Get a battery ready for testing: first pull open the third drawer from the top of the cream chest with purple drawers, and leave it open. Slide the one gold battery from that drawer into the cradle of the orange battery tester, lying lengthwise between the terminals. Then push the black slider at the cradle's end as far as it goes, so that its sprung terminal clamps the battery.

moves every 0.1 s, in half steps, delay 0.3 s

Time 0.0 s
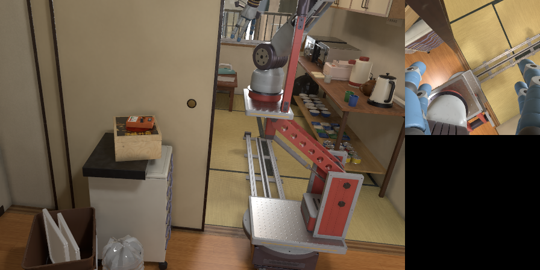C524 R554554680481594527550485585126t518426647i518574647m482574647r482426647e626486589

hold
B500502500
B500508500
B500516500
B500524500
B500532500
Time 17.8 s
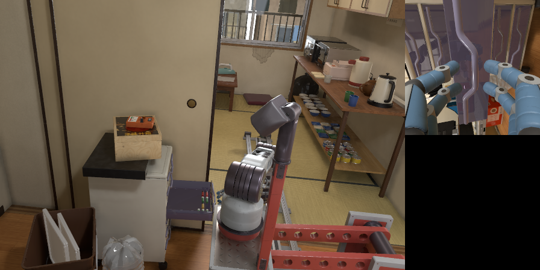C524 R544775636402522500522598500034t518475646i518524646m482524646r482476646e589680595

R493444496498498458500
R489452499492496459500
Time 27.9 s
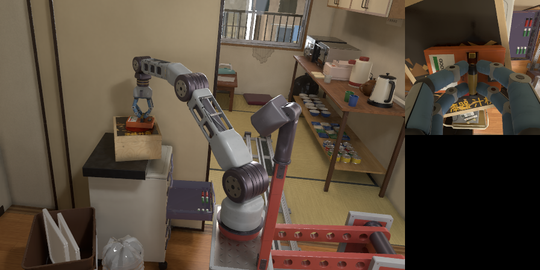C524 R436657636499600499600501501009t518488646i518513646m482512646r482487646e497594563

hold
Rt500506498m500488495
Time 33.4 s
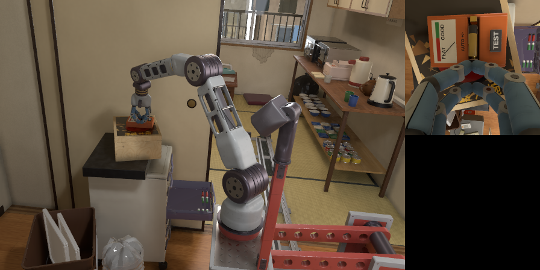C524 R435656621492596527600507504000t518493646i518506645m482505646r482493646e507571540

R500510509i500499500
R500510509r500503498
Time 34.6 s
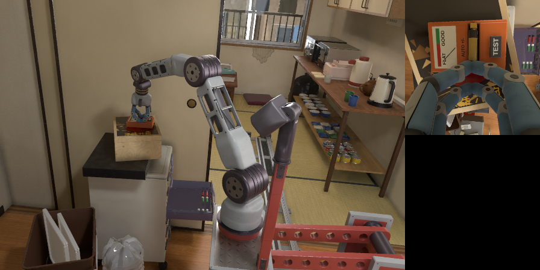C524 R436655624493596526600507504000t518495645i518504644m482504645r482494645e507572542

R542450493502498517500t500451496i500558496m500559496r500443496
R532462495502498513500t500474493i500532493
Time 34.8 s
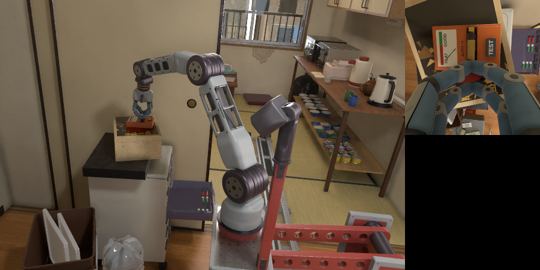C524 R438649624489596527599510504000t518493647i518504645m482505646r482493646e511569540

R518478496
R507490499501500503500
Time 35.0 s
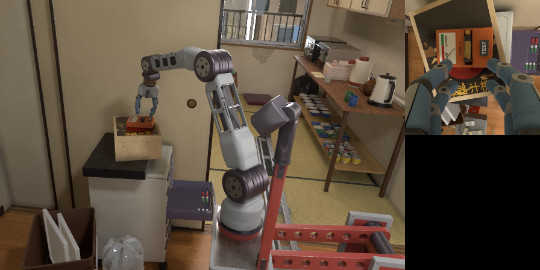C524 R442642623482594528598518505075t518451654i518542653m482542654r482455654e517565536

Rt500499499
hold
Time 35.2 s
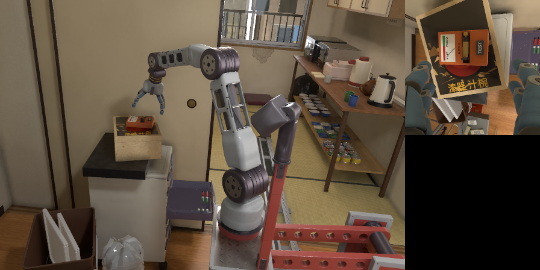C524 R446638623477593529597523506122t518430649i518569648m482569648r482429648e522562533

hold
hold
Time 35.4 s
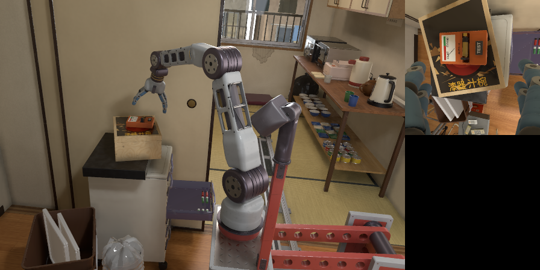C524 R447637622476593529597524506126t518426647i518573647m482573647r482427647e523562532

hold
hold
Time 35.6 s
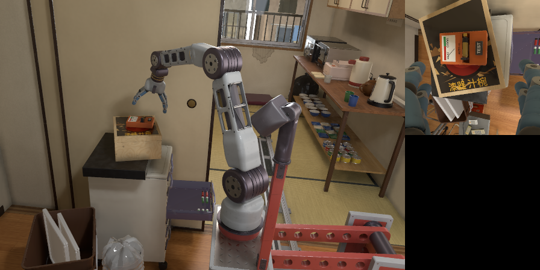C524 R447637622476593529597524506126t518426647i518573647m482574647r482426647e523562532

hold
hold
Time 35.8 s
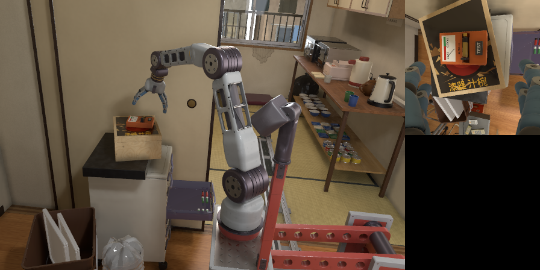C524 R447637622476593529597524506126t518426646i518573647m482574647r482426647e523562532

hold
hold
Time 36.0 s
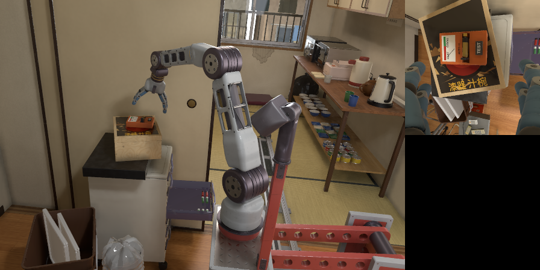C524 R447637622476593529597524506126t518426646i518573647m482574647r482426647e523562532

hold
hold
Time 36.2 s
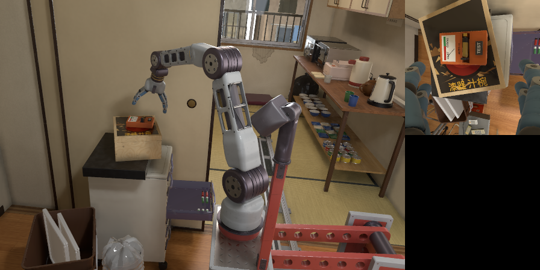C524 R447637622476593529597524506126t518426646i518573647m482574647r482426647e523562532

hold
hold
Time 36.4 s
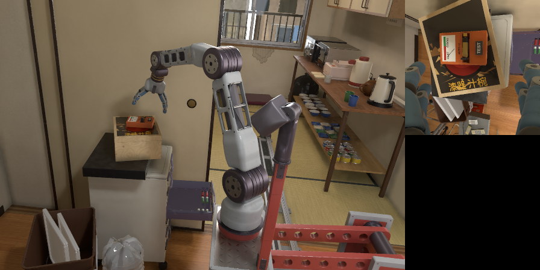C524 R447637622476593529597524506126t518426646i518573647m482574647r482426647e523562532

done
